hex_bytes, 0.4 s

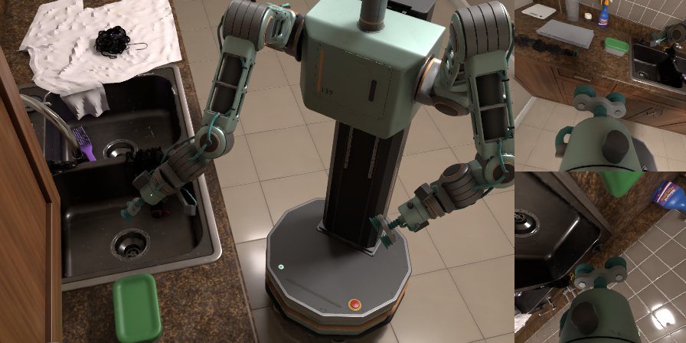R -297 1067 842, -75 61 -24, -8 -45 -89, 40. L 246 980 715, -82 51 -26, -29 2 96, 40. Camera 1386, 0 74 67, 100 0 0

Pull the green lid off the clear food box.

9D3A3C84E6FD8F94790006E9A35BDD8039427F1000
